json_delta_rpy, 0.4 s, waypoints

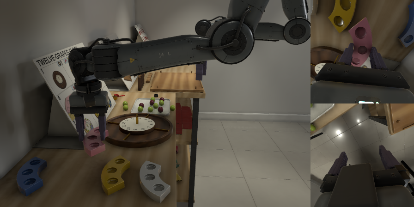R 299 -250 123, 0 0 -100, 0 -100 0, 94. L 494 369 73, 0 0 -100, 92 39 0, 48. Base. Camera 107 951 403, 31 -89 -33, -95 -33 0

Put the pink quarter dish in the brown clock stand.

{"right": {"position": {"x": 0.7, "y": 0.5, "z": 0.1}, "rotation": {"roll": 0.0, "pitch": -0.1, "yaw": 0.0}}, "left": {"position": {"x": 9.3, "y": -105.8, "z": 0.3}, "rotation": {"roll": -0.3, "pitch": 0.2, "yaw": 17.9}, "grip": 0.40}}
